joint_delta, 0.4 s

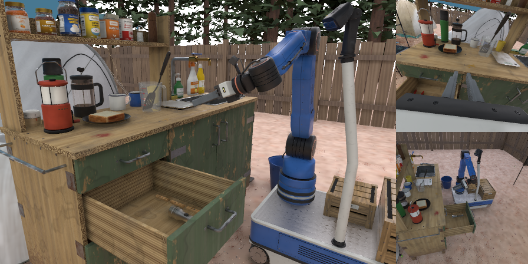R joints -90 14 96 -68 81 -72, 516 593 437, 91 3 -41, 3 -100 0, 26. Camera -41 1417 600, 54 -80 -27, -83 -56 1

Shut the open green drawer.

R460560432603511499492
